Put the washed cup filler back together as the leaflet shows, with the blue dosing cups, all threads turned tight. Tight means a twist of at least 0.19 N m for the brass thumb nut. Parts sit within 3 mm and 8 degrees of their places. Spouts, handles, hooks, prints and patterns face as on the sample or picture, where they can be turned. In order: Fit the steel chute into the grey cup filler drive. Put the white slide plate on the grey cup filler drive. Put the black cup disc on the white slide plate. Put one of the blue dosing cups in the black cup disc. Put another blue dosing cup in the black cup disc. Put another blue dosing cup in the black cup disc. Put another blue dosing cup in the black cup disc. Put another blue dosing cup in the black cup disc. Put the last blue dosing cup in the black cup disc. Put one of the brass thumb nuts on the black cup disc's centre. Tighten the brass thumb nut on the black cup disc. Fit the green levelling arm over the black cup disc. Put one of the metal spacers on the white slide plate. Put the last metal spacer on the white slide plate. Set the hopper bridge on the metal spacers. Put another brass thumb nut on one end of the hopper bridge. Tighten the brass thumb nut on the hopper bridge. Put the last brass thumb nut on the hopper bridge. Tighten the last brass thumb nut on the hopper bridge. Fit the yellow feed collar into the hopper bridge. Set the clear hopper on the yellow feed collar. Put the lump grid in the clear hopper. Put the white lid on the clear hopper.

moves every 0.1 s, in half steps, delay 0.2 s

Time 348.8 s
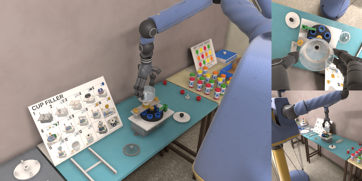C531 R511677547499600502443501418095t500439677i515557678m485557678e605553583

R500496496
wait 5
Rt500516500i500488500m500488500
Rt500507500i500494500m500495500
Rt500499500i500501500m500501500
Rt500498500i500502500m500502500
Rt500498500i500503500m500503500
Rt500497500i500504500m500504500
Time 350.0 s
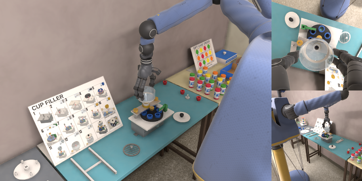C531 R511678546499600502443501418100t500436677i515559678m485559678e605554583

Rt500493500i500508500m500507500
Rt500495500
Rt500498500
Rm500502500
hold
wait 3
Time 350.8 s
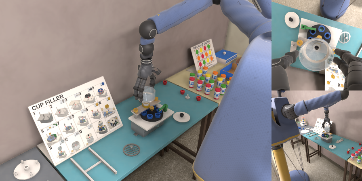C531 R511678546499600502443501418112t500432677i515566678m485566678e605554583

R500480498
R499462494t500505500i500495500m500497500
R494450483500496500500t500513500i500488500m500489500
R486450465500490500500i500488500m500489500e482450480
R471462439500482498500i500488500m500489500e450436467
R461478416500478498500t500504500i500488500m500488500e432456467
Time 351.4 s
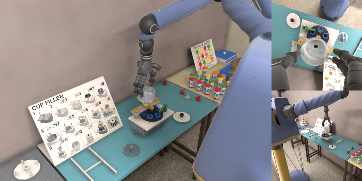C531 R510669543499600502446501416093t500442677i515557678m485558678e605546581

R458490404500476498500t500503500i500488500m500488500e427484472
R458494404500474500500t500505500i500488500m500488500e427494474
R460504408500474500500t500510500i500488500m500488500e427502474
R462514410498476500500t500512500i500488500m500488500e425510472
R465536415498476500500t500512500i500488500m500488500e423524474
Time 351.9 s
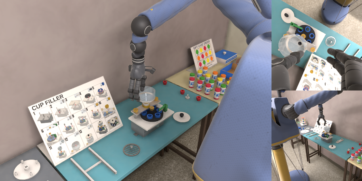C531 R499667519500600502467502406068t500450677i515540678m485541678e583539572

R468556427498476500500t500512500i500488500m500487500e428552486
R473574438498474500500t500512500i500490500m500489500e435572493
R479584452500474500500t500512500i500495500m500494500
R486590463500476500500t500505500i500499500m500498500
R491594471498476500500t500504499i500495499m500495499
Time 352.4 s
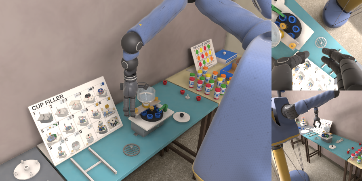C531 R491683501500600501491501400033t500469677i515524678m485524678e563551566

R494596479498476502500t500504500i500498500m500498500e467568495
R496596484500476502500t500504499i500498499m500497499e469564493
R497590490500476502500t500509498i500495499m500494498e473562493
R499582494500478500500t500501500i500499500m500499500
R502562496500484500500t500505499i500496499m500497499
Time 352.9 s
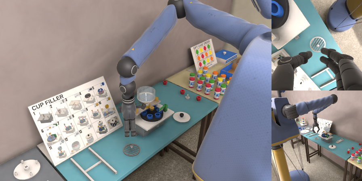C531 R489710496500600500514500401022t500476676i515521677m485520677e552569563

R500540496500490502500t500498501i500503501m500504501
R502518498
Rt500498501
R500496496500500500500
hold
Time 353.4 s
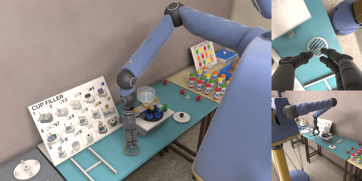C531 R489721496500600500522500402022t500477676i515521678m485522678e550576563

R500500496
R500514496t500503499i500498499m500498499
R499528494500498500500t500502500i500498500m500498500
R499532494
R500528496t500504499i500497499m500497499e494522497
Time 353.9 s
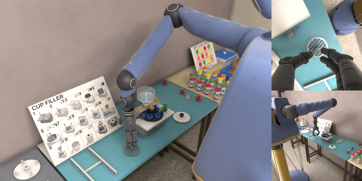C531 R489724495500600500523500403020t500478676i515521677m485521677e549579562

R500522496t500501500i500499500m500499500e498518500
R500518496t500499501i500500501m500500501e500516502
Rt500498501i500501501m500501501e500510500
R500500498
hold
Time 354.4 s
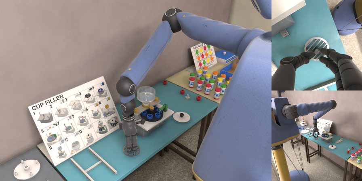C531 R489730495500600500523500403019t500479677i515520678m485520678e548583562

Rt500504500i500495500m500496500
Rt500505500m500495500
Rt500505500i500495500m500495500
Rt500505500i500494500m500495500
Rt500502500i500494500m500495500
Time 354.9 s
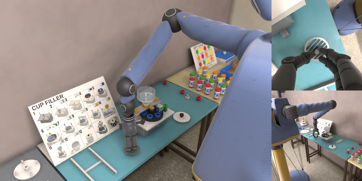C531 R489730495500600500523500403011t500483677i515516678m485516678e548583562

Rt500499500i500499500m500495500
Ri500500499m500494500
Rt500502499i500497499m500499500
Rt500506498i500494498m500499499
Rt500509497i500492498m500497498
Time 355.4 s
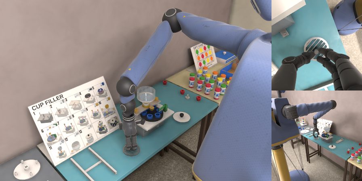C531 R489730495500600500523500403007t500482677i515514679m485509678e548583562

Rt500509497i500491497m500496498
hold
hold
R502480498500498500500
R502458498500494500500
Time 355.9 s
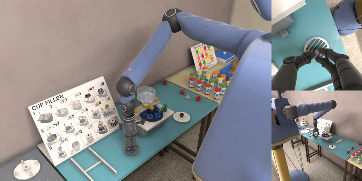C531 R489730495500600500523500403002t500485677i515514679m485506676e548583562

R500432500500484500500e513444507
R500412500500474500500e512426501
R500400502500468500500e518418500
R504400502500466500500e526422503
R503392508500466500500e532416503
